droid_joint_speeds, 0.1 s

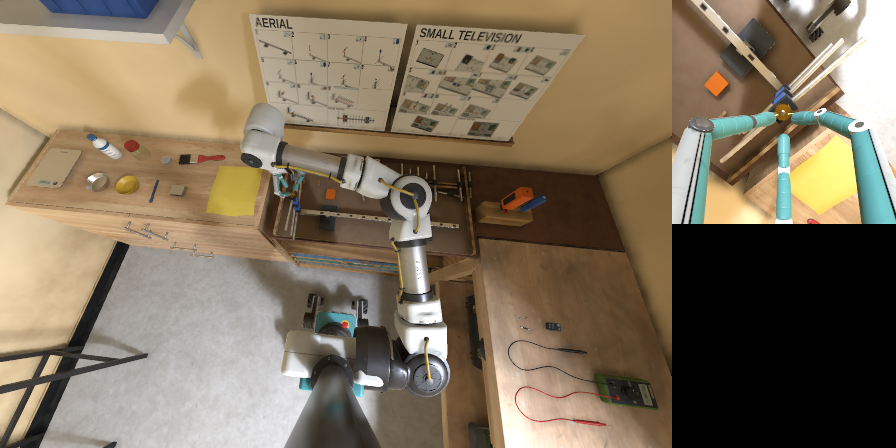R joints 120 -6 -84 77 110 -98 -22, 544 211 237, 0 0 -100, -29 96 0, 22, tips 0 -18 199, 15 8 199, -16 9 200. Torso joints 238. Base. Camera 160 4 935, 36 4 -93, 10 -99 0

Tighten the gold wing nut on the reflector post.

[-0.11, -0.02, 0.13, 0.07, -0.13, -0.13, -2.11, 0.87, 0.000, 0.000, 0.000, 0.000, 0.000, 0.000, 0.000, 0.000, 0.000, -0.004, 0.000, 0.000, 0.00]
